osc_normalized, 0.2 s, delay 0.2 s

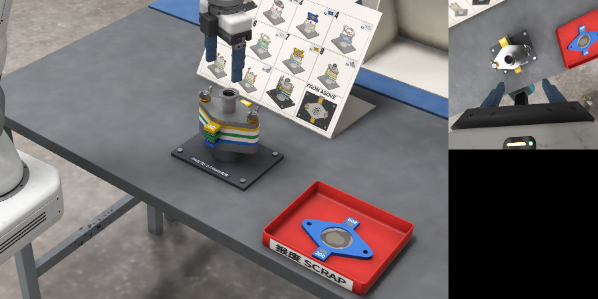R 403 -327 264, 0 0 -100, -40 -92 0, 80. Base. Camera -645 -1010 978, 68 44 -59, 56 -83 2

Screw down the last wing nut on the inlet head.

done
